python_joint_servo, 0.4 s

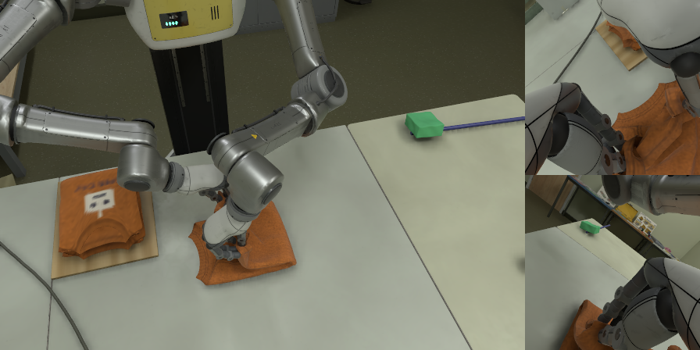R joints 67 57 -88 120 87 -18 -19, 524 -44 121, 2 28 -96, 8 96 28, 2, tips 17 40 135, 25 57 136, 7 58 136, -11 52 131. L joints 59 11 -44 76 63 -89 -34, 655 -54 122, 1 27 -96, 7 96 27, 1, tips 16 -37 135, 27 -52 135, 7 -56 137, -11 -52 131. Torso joints 708. Base. Camera 1101 -144 905, -60 21 -77, 32 95 0
right.servo_j([1.162, 1.000, -1.544, 2.093, 1.510, -0.308, -0.327])
right.gripper.move(0.002)
right.move_thumb(0.017, 0.040, 0.135)
right.move_index(0.025, 0.057, 0.136)
right.move_middle(0.007, 0.058, 0.136)
right.move_ring(-0.011, 0.052, 0.131)
left.servo_j([1.034, 0.189, -0.775, 1.319, 1.101, -1.548, -0.594])
left.gripper.move(0.001)
left.move_thumb(0.016, -0.037, 0.135)
left.move_index(0.027, -0.052, 0.135)
left.move_middle(0.007, -0.056, 0.137)
left.move_ring(-0.011, -0.052, 0.131)
torso.move(0.708)
base.move(0.000, 0.000, 0.000)

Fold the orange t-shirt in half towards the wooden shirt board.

right.servo_j([1.056, 1.015, -1.492, 2.027, 1.736, -0.312, -0.642])
right.gripper.move(0.000)
right.move_thumb(0.019, 0.063, 0.125)
right.move_index(0.022, 0.042, 0.130)
right.move_middle(0.006, 0.049, 0.132)
right.move_ring(-0.011, 0.052, 0.132)
left.servo_j([1.039, 0.105, -0.839, 1.185, 1.046, -1.467, -0.621])
left.gripper.move(0.000)
left.move_thumb(0.019, -0.064, 0.125)
left.move_index(0.022, -0.040, 0.130)
left.move_middle(0.006, -0.047, 0.132)
